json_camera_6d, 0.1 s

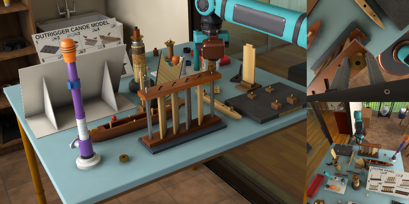R 203 -124 1354, 7 89 44, 99 -4 -9, 29. Camera 724, -7 -90 -44
{"arm": {"position": [0.203, -0.124, 1.354], "rotation": [0.067, -0.445, 0.893, 0.995, -0.037, -0.094], "gripper": 0.029}}

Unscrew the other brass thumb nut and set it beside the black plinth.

{"arm": {"position": [0.203, -0.130, 1.351], "rotation": [0.069, -0.445, 0.893, 0.995, -0.036, -0.095], "gripper": 0.000}}
